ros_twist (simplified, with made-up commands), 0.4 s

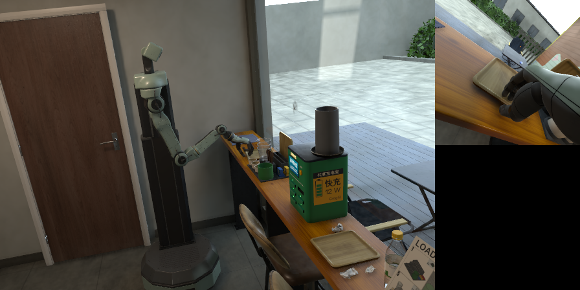R 3 579 23, 3 17 -98, 15 97 18, 21, tips 19 36 149, 30 76 150, 8 77 150, -13 49 79. Base. Camera 2328 13 881, -94 15 -31, 19 98 -11

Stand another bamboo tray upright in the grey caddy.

twist: {linear: {x: -0.001, y: -0.082, z: 0.001}, angular: {x: 0.00, y: 0.00, z: 0.07}}
gripper: {position: 0.021}
thumb: {thumb_x: 0.000, thumb_y: 0.000, thumb_z: 0.000}
index: {index_x: 0.000, index_y: 0.000, index_z: 0.000}
middle: {middle_x: 0.000, middle_y: 0.000, middle_z: 0.000}
ring: {ring_x: 0.000, ring_y: 0.000, ring_z: 0.000}
cmd_vel: {linear: {x: 0.000, y: 0.000}, angular: {z: 0.000}}
